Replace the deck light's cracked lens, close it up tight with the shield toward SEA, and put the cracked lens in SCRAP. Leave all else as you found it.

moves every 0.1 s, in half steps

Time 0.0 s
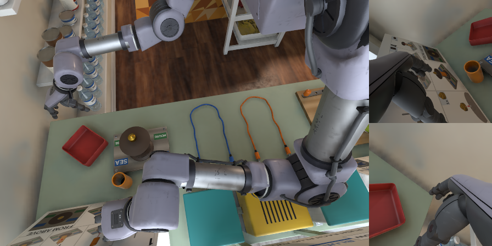C565 R386653332500600501401500485096t515488623i526605624m505606625r484606622l460602603e482595375 L457636248500600500599500516096t515512623i526395624m505394625r484394622l460398603e560603263

hold
R503500507499502502500 L500498504501500503500
R507498519500504504500 L498496511
R517496537500508507500 L497492519502502508500
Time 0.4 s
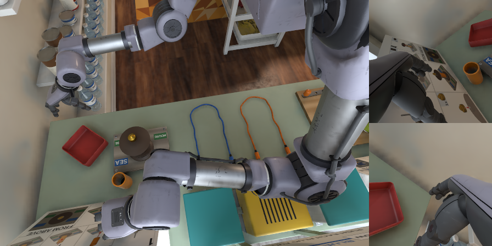C565 R387653335497600501401498487096t515488623i526605624m505606625r484606622l460602603e484597376 L457635249498600501599502516096t515512623i526395624m505394625r484394622l460398603e560603264

R525492554501510510500 L495486527503502514500
R534488562501512513500 L495482530502502515500
R540482568501514513500 L496480533502502515500
R544476566501512513500 L496478528502502515500
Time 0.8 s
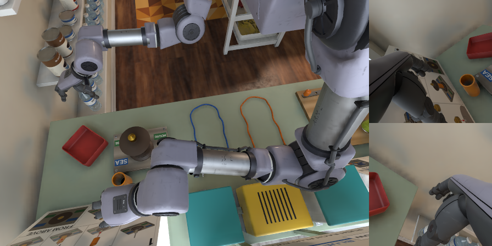C565 R395649348488599502401489496096t515488623i526605624m505606625r484606622l460602603e498604381 L455631256486599503598513514096t515512623i526395624m505394625r484394622l460398603e563604271

R548472566503512514500 L497478527501502517500
R552466564503512514500 L498476525501500517500
R556462561503510514500 L498474525502500515500
R557456560505510515500 L498474522502500515500
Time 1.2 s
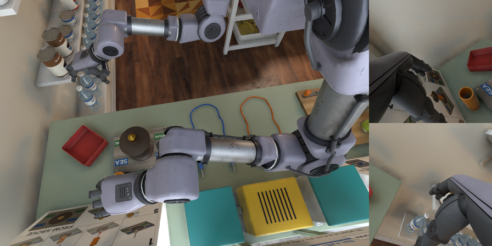C565 R406642362478597505403478504096t515488623i526605624m505606625r484606622l460602603e515609387 L454625261475597504596525514096t515512623i526395624m505394625r484394622l460398603e566605278

R561450557505510515500 L500474519499498516500
R565444555503508514500 L501472517499498516500
R563444550503508514500 L501472517500498514500
R554450539502506511500 L500476512501498513500
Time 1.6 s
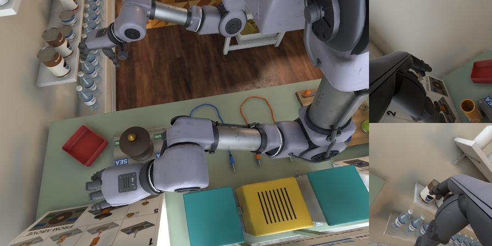C565 R420629373468594509406467509096t515488623i526605624m505606625r484606622l460602603e533609393 L454619265463593503592536515096t515512623i526395624m505394625r484394622l460398603e569605285

R538464526503504507500 L502482508501498510500
R519478515502502504500
L500498500
hold
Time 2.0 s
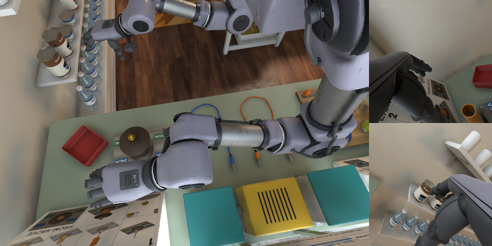C565 R423625376465593510407464510096t515488623i526605624m505606625r484606622l460602603e539608395 L454617266461592503591538516096t515512623i526395624m505394625r484394622l460398603e570604288

hold
hold
B499499502
B498497507
B496494513
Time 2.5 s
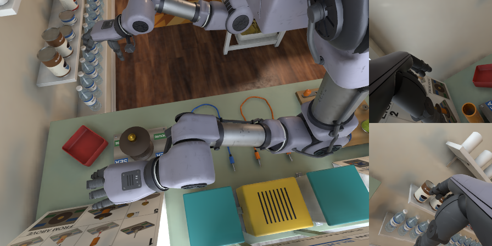C565 R423625375465593510407465509096t515488623i526605624m505606625r484606622l460602603e538608395 L456617265461592503591538517096t515512623i526395624m505394625r484394622l460398603e571604289

B494492520
B492489527
B491485534
B489482540
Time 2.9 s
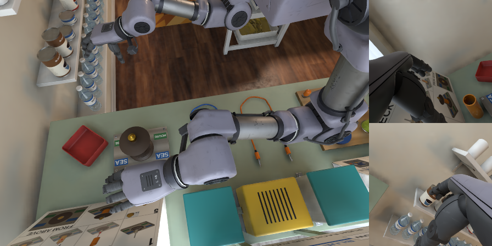C565 R424625370465593507406465501096t515488623i526605624m505606625r484606622l460602603e537608400 L466617264460592499589538525096t515512623i526395624m505394625r484394622l460398603e578604296

L499500502 B488480545
B486478551
B485476556
B483473562
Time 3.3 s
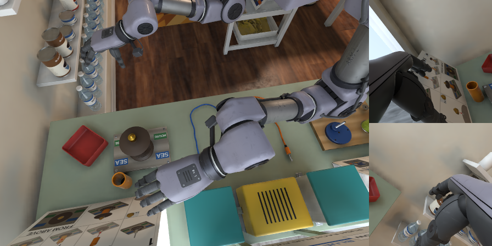C565 R426625362464593502408465486096t515488623i526605624m505606625r484606622l460602603e533608409 L484617264461592493584538539096t515512623i526395624m505394625r484394622l460398603e589604313

B482471565
B481469571
B481468573
B480466577
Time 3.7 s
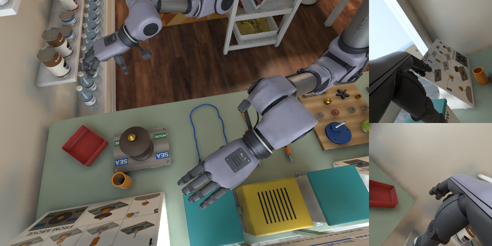C565 R430625352464593494413465466096t515488623i526605624m505606625r484606622l460602603e525608420 L508617268463592485573538556096t515512623i526395624m505394625r484394622l460398603e601604338

B479464580
B478464581
B478463584
B478463583
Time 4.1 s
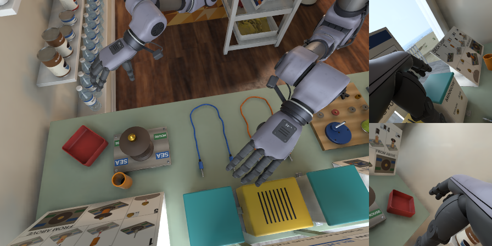C565 R438625342467593485424465446096t515488623i526605624m505606625r484606622l460602603e514608431 L535617280468592477557538572096t515512623i526395624m505394625r484394622l460398603e607604369

B478462585
B478462585
B478462584
B478463584
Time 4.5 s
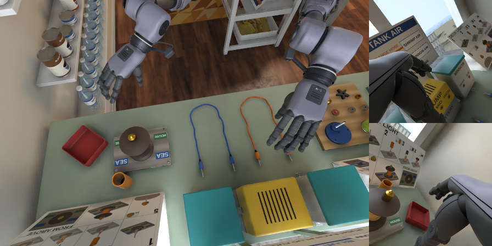C565 R449625334472593477440465428096t515488623i526605624m505606625r484606622l460602603e499608440 L557617299475592469537538585096t515512623i526395624m505394625r484394622l460398603e605604403

B479464582
B479465580
B480466576
B481468572
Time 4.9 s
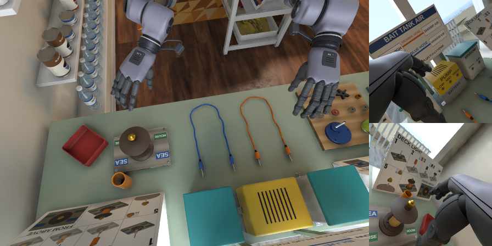C565 R460625329478593471459465416096t515488623i526605624m505606625r484606622l460602603e484608444 L574617321483592464516538591096t515512623i526395624m505394625r484394622l460398603e595604434

B482469570
B482471565
B483474560
B485475557
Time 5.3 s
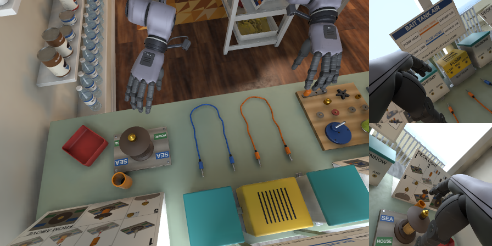C565 R470625327484593468476465410096t515488623i526605624m505606625r484606622l460602603e470608444 L583617341490592462498538592096t515512623i526395624m505394625r484394622l460398603e581604457

B487478551
B488481545
B489483539
B490486533
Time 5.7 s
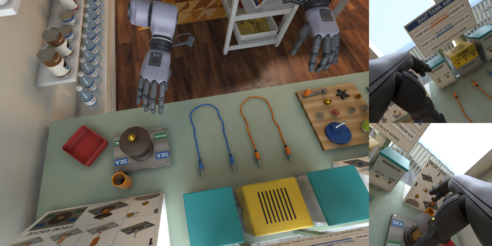C565 R477625327489593466488465407096t515488623i526605624m505606625r484606622l460602603e461608443 L587617356496592461486538591096t515512623i526395624m505394625r484394622l460398603e569604471

B492488527
B494491520
B496494514
B498498507
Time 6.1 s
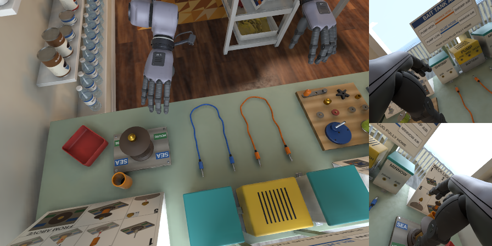C565 R479625327491593465493465407096t515488623i526605624m505606625r484606622l460602603e456608442 L588617362498592460481538590096t515512623i526395624m505394625r484394622l460398603e563604477

hold
hold
hold
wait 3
R497500498498502499500
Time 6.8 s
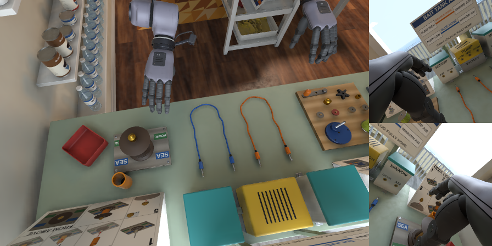C565 R480625327491593465493465407096t515488623i526605624m505606625r484606622l460602603e456608442 L589617362498592461481538590096t515512623i526395624m505394625r484394622l460398603e562604477

R493498496496504500500
R488498493494508498500
R485496490490510496500
R480494487488512497500
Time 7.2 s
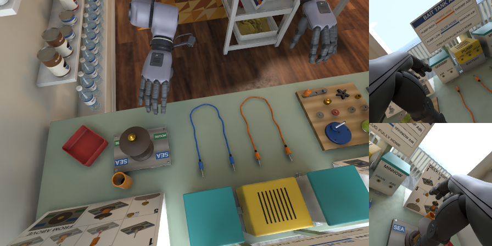C565 R477625325490592461488460409096t515488623i526605624m505606625r484606622l460602603e455608442 L589617362498592461481538590096t515512623i526395624m505394625r484394622l460398603e562604477

R475492487485514498500
R472490485482516495500
R469486482478516493500
R465482480474516493500
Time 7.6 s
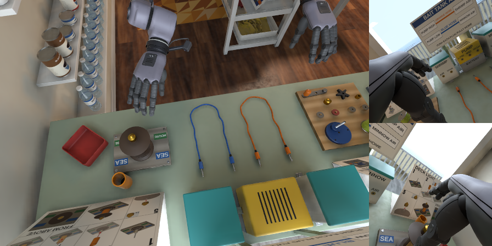C565 R471622322489586451476449417096t515488623i526605624m505606625r484606622l460602603e453608442 L589617362498592461481538590096t515512623i526395624m505394625r484394622l460398603e562604477

R465478480471514493500
R470476481469512492500
R470470481466510490500
R471468482463506491500
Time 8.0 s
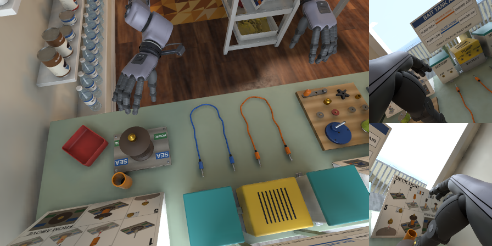C565 R464616317488573433466434433096t515488623i526605624m505606625r484606622l460602603e449608443 L589617362498592461481538590096t515512623i526395624m505394625r484394622l460398603e562604477

R475464484463500491500
R481462488463494488500
R486460491463490488500
R494464494465484488500
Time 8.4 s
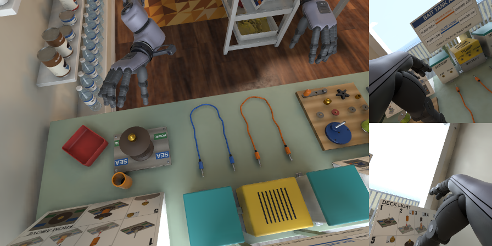C565 R460607313496552415462421453096t515488623i526605624m505606625r484606622l460602603e444607445 L588617362498592461481538590096t515512623i526395624m505394625r484394622l460398603e562604477

R502466497467478489500
R506468502471472489500
R513476506479468489500
R518482509484464488500
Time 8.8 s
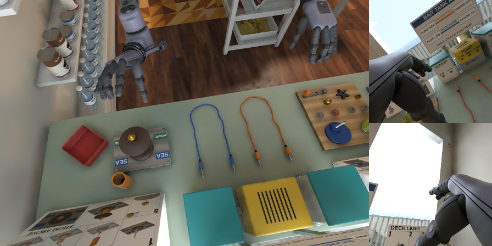C565 R462600313518533407464415462096t515488623i526605624m505606625r484606622l460602603e439606446 L589617362498592461481538590096t515512623i526395624m505394625r484394622l460398603e562604477

R522492514491460487500
R523500517500458488500e471494505
R520510517508460491500e467492503
R516520520517460492500e472492503
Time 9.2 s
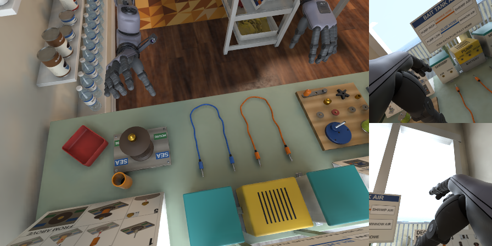C565 R468600317548530417470417453096t515488623i526605624m505606625r484606622l460602603e433605447 L588617362498592461481538590096t515512623i526395624m505394625r484394622l460398603e562604477

R514528523524462492500
R508534521530470493500
R499540521536476495500
R492546521542482498500
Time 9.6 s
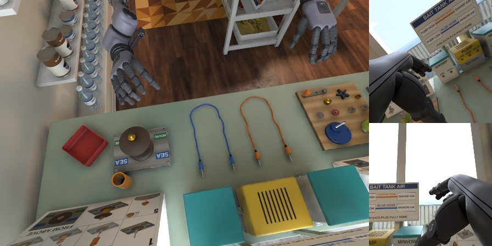C565 R471608322567543440480432430096t515488623i526605624m505606625r484606622l460602603e427603448 L589617362498592461481538590096t515512623i526395624m505394625r484394622l460398603e562604477

R483546520544488497500
R477546518546496498500
R469544516545504500500
R461542513542512501500
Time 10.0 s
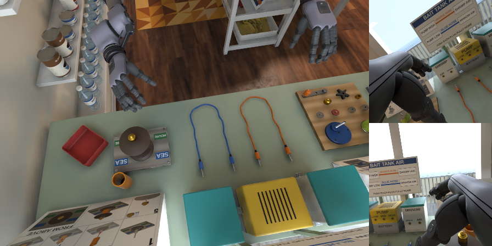C565 R466618327570559460483460410096t515488623i526605624m505606625r484606622l460602603e421601449 L589617362498592461481538590096t515512623i526395624m505394625r484394622l460398603e562604477

R455538512539518501500
R451532509537522502500
R448526507534526503500
R446522506529530502500
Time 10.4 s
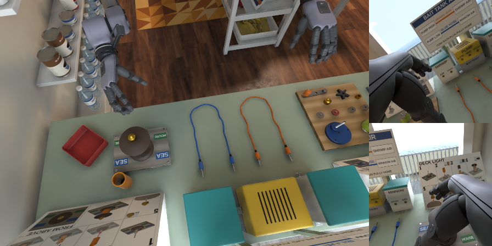C565 R455626330564570468468486406096t515488623i526605624m505606625r484606622l460602603e416598449 L589617362498592461481538590096t515512623i526395624m505394625r484394622l460398603e562604477

R447518505524532503500
R448512503519534503500
R448506503515534502500
R450502501510532504500
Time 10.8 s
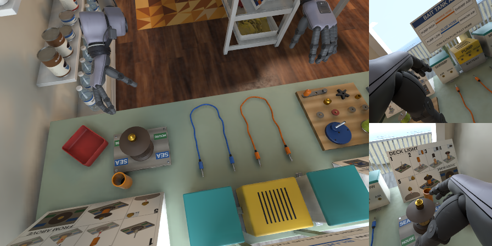C565 R442629331555576464446499416096t515488623i526605624m505606625r484606622l460602603e412597449 L589617362498592461481538590096t515512623i526395624m505394625r484394622l460398603e562604477

R454500502507530504500
R458498502505528503500
R464496501503526502500
R469494500502522501500
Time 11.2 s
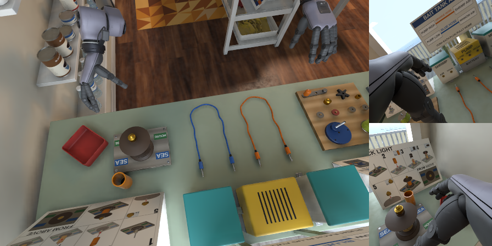C565 R432629331544579457429501429096t515488623i526605624m505606625r484606622l460602603e410595450 L588617362498592461481538590096t515512623i526395624m505394625r484394622l460398603e562604477

R475494498499518502500
R478494501499514502500
R486496500499510502500
R490496501499506502500
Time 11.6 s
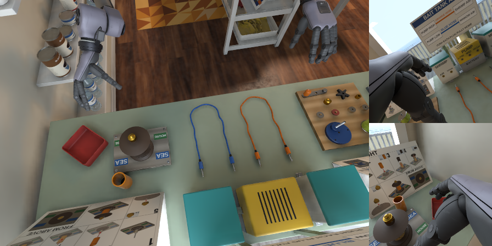C565 R428627331539579452422500437096t515488623i526605624m505606625r484606622l460602603e409595450 L589617362498592461481538590096t515512623i526395624m505394625r484394622l460398603e562604477

hold
hold
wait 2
Rr500498500
Rr502475500l502490504
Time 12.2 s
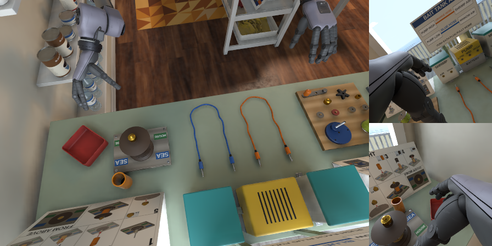C565 R427627331538579452422500438096t515488623i526605624m505606625r484606622l460602603e409595450 L589617362498592461481538590096t515512623i526395624m505394625r484394622l460398603e562604477

Rr505445484l508461504
Rr504442458l512439482
Rr502463446l510450455
Rr500490465l504478458
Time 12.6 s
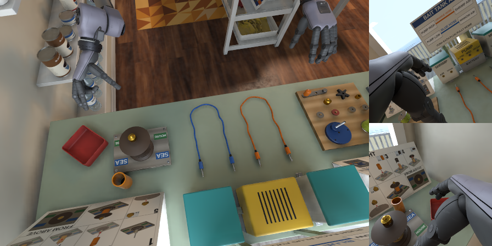C565 R427627331538579452422500438096t515488623i526605624m505606625r489541582l473539586e409595450 L589617362498592461481538590096t515512623i526395624m505394625r484394622l460398603e562604477

Rr500499485l500499477
Rr500500496l500499494
R502500497502502501500t500502501i500498501m500498500l500500496
R513500482508502505500t500505501i499495501m500494500
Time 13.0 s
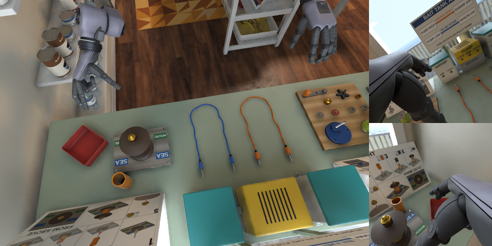C565 R427627331537579452421500438096t515488623i526605625m505606625r489540567l473537562e410595449 L588617362498592461481538590096t515512623i526395624m505394625r484394622l460398603e562604477

R526502467516500512500t500508501i499492501m500491500
R538502455520500517500t500510501i499491500m500490500l500500499
R543500451523500519500t500510500i499490500m500490500
R545502448527500522500t500511500i499490500m500490500
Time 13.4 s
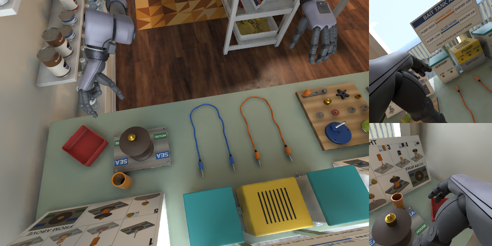C565 R434628323528589464421500439079t515500625i525593626m505594625r489540566l473538560e431607435 L589617362498592461481538590096t515512623i526395624m505394625r484394622l460398603e562605477

R543504447527500522500t500511500i499490500m500489500
R544508450527500522500t500511500i499490500m500489500
R543512451527500522500t500506500i500498500m500497500r500500499
R541518450527500522500t501525496i499489499m500489498r500500497l500500498
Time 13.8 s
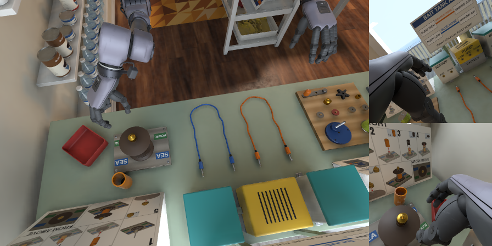C565 R443630312513598483421500438055t515512624i524582626m505582625r489540566l473538559e454609414 L589617362498592461481538590096t515512623i526395624m505394625r484394622l460398603e562604477

R540520452525500520500t499500500i500498500m500498500r500499500l500500501
R535520460521500516500t500498500i500498500m500498500r500500501l500500501
R524516473516500512500l500500501
R511510486
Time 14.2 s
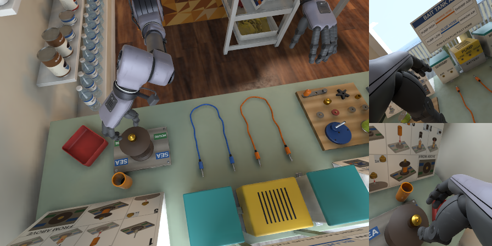C565 R449634304501600499421500438048t515516624i523579626m505579625r489540566l473538560e465605399 L589617362498592461481538590096t515512623i526395624m505394625r484394622l460398603e562604477

R503504495
hold
R500500500
R500502500
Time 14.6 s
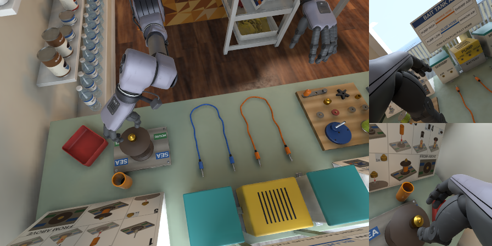C565 R450635303500600500421500438048t515515624i523579626m505579625r489540566l473538560e465604399 L589617362498592461481538590096t515512623i526395624m505394625r484394622l460398603e562604477

R498518499
R498532499t500503500i500498500m500498500
R498540499t500506500i500495500m500496500
R498540499m500495500
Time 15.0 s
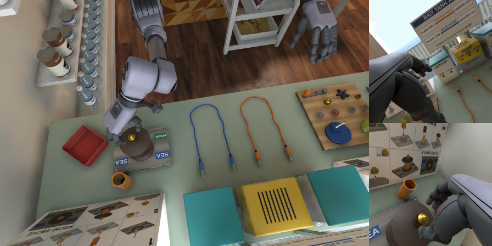C565 R449642303500600500421500438041t515519624i523575626m505576625r489540566l473538560e465605399 L589617362498592461481538590096t515512623i526395624m505394625r484394622l460398603e562604477

R498538499t500504500i499495500m500496500
R500528500t500503500i500496500m500496500
R500514500t500506499i500496499r500500499l500500499
Rt502524494i499488497m500489497r500500497l500500498
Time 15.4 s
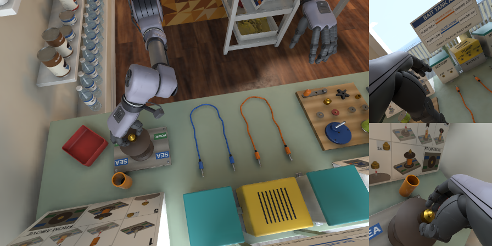C565 R449647303500600500421500438030t515525624i523570625m505571625r489540566l473538559e464605400 L589617362498592461481538590096t515512623i526395624m505394625r484394622l460398603e562604477

Rt500500501i500499500m500499500r500499500l500500501
Rt500507499i500495500m500495499r500500499l500500499
Rt502523491i499488497m500489496r500501498l500500498
Rt506544476i498475491m500477490r500500497
